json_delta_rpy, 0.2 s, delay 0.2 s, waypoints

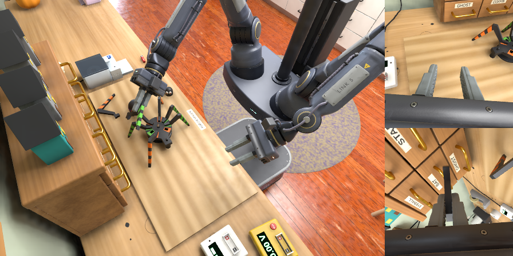R 653 -22 212, 75 53 -40, -60 29 -74, 9. L 485 266 189, 77 -29 -57, -35 -94 0, 36. Base. Camera 769 497 821, -31 -49 -82, -85 53 0

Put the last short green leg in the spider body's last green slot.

{"right": {"position": {"x": 4.7, "y": -2.9, "z": -9.0}, "rotation": {"roll": 0.6, "pitch": 12.8, "yaw": -9.0}, "grip": 0.00}, "left": {"position": {"x": 0.5, "y": -1.0, "z": 0.1}, "rotation": {"roll": 0.1, "pitch": 0.0, "yaw": -0.2}}, "base": {"forward": -0.2, "left": -0.1, "turn_left": 0.0}}
